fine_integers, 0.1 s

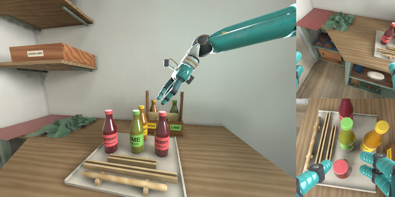R 441 -341 237, 36 44 -82, 78 -63 0, 42, tips 0 -30 146, 12 29 147, -12 29 147. L 416 295 374, 70 -45 -56, -55 -83 -3, 126, tips 0 75 145, 12 -74 147, -12 -74 147. Base. Head -39 9. Camera 181 -58 302, 77 -61 -16, -62 -78 0
44144,-34061,23687,-25042,-12019,-7870,4184,0,-2980,14583,1151,2936,14664,-1151,2891,14656,41583,29538,37401,24578,-7599,13212,12610,0,7515,14544,1151,-7409,14653,-1152,-7409,14653,0,0,0,-6721,1627

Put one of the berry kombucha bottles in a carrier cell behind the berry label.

43042,-33312,23787,-24726,-12360,-7714,4170,0,-2979,14588,1151,2917,14663,-1151,2883,14662,41621,29528,37431,24586,-7603,13213,12610,0,7516,14544,1151,-7410,14652,-1152,-7410,14652,15,15,0,-6696,1639
